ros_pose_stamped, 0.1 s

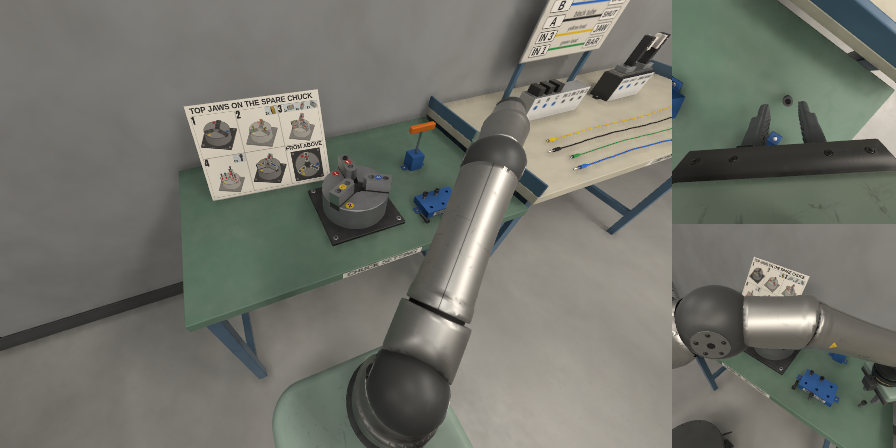R 523 -588 898, 16 -19 -97, -78 -63 0, 34. Camera 4 123 1486, 60 -23 -77, -36 -93 0
pose: {position: {x: 0.5228, y: -0.5883, z: 0.8984}, orientation: {x: 0.895, y: -0.428, z: 0.115, w: 0.053}}
gripper: {position: 0.0337}

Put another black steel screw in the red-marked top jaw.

pose: {position: {x: 0.5211, y: -0.5928, z: 0.8919}, orientation: {x: 0.895, y: -0.428, z: 0.116, w: 0.055}}
